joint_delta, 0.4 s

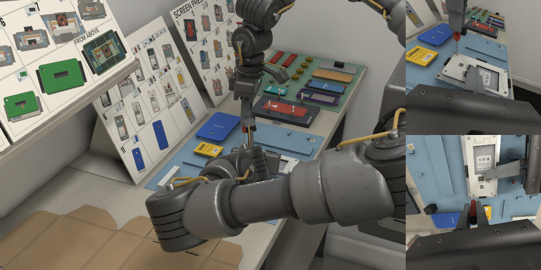R joints 108 34 -116 110 -71 9 154, 500 -256 102, 0 0 -100, -18 98 0, 14. L joints 63 7 -99 98 -9 -23 -112, 440 -209 34, 19 -88 -42, -98 -21 0, 0. Torso joints 703. Base. Camera 17 1048 823, 36 -79 -49, -90 -43 4

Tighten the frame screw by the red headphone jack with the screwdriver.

R524494467505527511013486 L501498498495492499505501 T499
